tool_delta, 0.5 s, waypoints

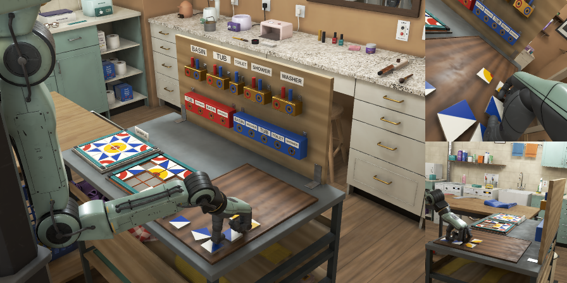R 16 882 1140, 1 100 2, 72 -2 69, 29, tips 22 23 128, 22 90 130, 8 53 90, -13 48 79. Base. Camera 893, -2 45 89, 100 4 0

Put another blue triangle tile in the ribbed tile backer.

R502501501500500500494t500505500i500495500m500500500r500501500 B500500500
